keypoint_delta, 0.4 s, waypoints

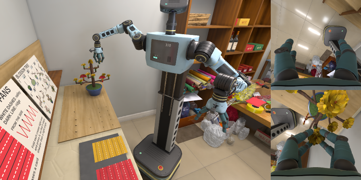R -349 399 1347, 0 100 -1, -78 0 63, 14, tips 19 -14 131, 19 17 130, -19 18 131, -19 -16 130. L 389 464 547, 0 100 0, -76 0 65, 112, tips 19 66 131, 19 -66 131, -19 -66 131, -19 66 131. Base. Camera 751, 1 47 88, 100 -2 0

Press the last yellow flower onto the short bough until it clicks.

R496499492488501508511501490t500511496i502484493m502482493r502516494 L500500500500500500500500500
